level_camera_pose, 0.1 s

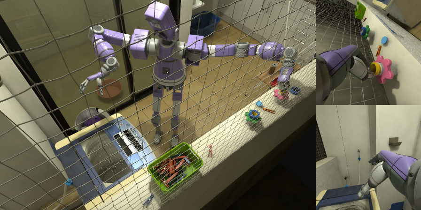R -422 1011 889, -17 68 -72, -91 -39 -15, 96, tips 15 -12 123, 21 106 124, 4 106 125, -13 107 122. L 767 1056 932, 38 84 -39, 72 -1 70, 14, tips 20 -26 125, 15 -66 125, 6 -44 74, -10 -40 67. Base. Camera 2300, -2 79 62, 100 2 0
R395753472483568428409461485096t500500500i500500500m500500500r500500500 L692764483538584461572499570014t500500500i500500500m500500500r500500500 B500500500

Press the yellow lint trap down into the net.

L692764483544584467560499580014t502500499i500499500
